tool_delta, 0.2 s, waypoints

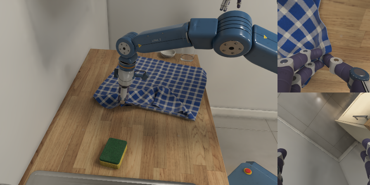R 532 419 1384, -4 100 -6, -79 -7 -61, 126, tips 0 -75 146, 12 74 147, -12 74 147. L -49 585 737, -11 99 1, -1 1 -100, 0, tips 0 7 146, 12 -10 145, -12 -6 148. Camera 646, 1 60 80, 100 -2 0

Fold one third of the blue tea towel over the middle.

R499499500t500500500i500500500m500500500 L492468471495492500500t500492497i500500500m500509496
